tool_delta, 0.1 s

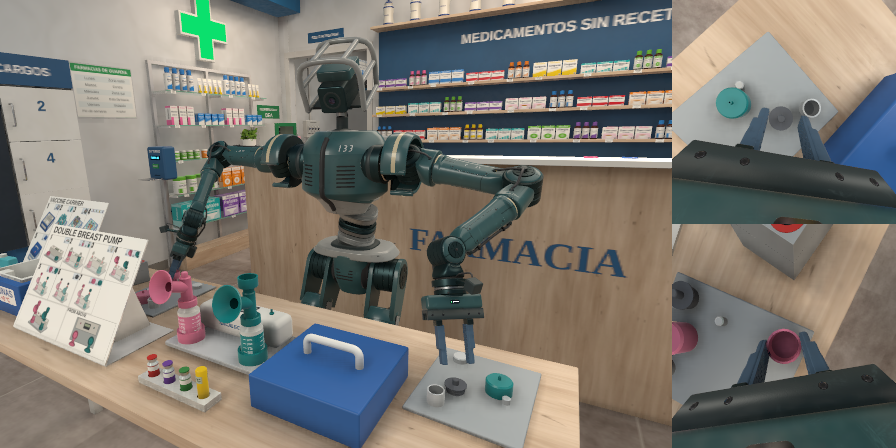R -583 482 1347, -41 91 -5, -11 1 99, 42. L 227 441 710, 2 90 -45, -100 0 -4, 42. Base. Camera 522, 0 23 97, 100 2 0

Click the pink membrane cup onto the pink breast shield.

R503499494500500500491 L500500500 B500500500
